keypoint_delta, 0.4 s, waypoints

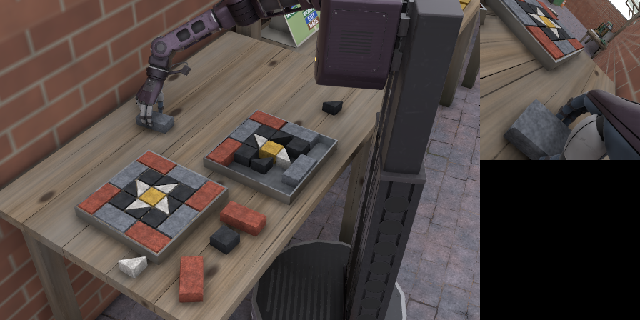R -252 972 1324, 0 100 0, -45 0 -89, 45, tips 13 10 105, 20 68 105, 6 68 105, -8 34 51, -18 33 46. Base. Camera 1002, 0 65 76, 100 0 0

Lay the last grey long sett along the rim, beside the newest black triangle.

R504460497494501487507501514t501519497i499490499m500490498r499500498l500501498 B500500500
